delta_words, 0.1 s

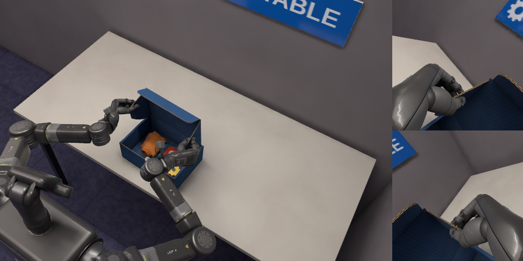R 36 1243 862, 22 31 93, 97 0 -23, 0, tips 16 36 124, 21 50 126, 4 50 123, -13 48 121, -28 49 109. L -203 1243 1037, 82 31 48, 51 0 -86, 0, tips 16 -38 124, 21 -52 125, 4 -52 125, -12 -50 121, -27 -48 109. Base. Camera 2297, 3 81 59, 100 -4 0

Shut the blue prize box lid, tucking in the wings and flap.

R left 9 down 4 near 1 cw 2 open 1t502518493i499490496m500498499r500499499l500500500 L right 3 down 4 near 9 ccw 2t500484494i499509496m500504498r499500500l500500500 B500500500
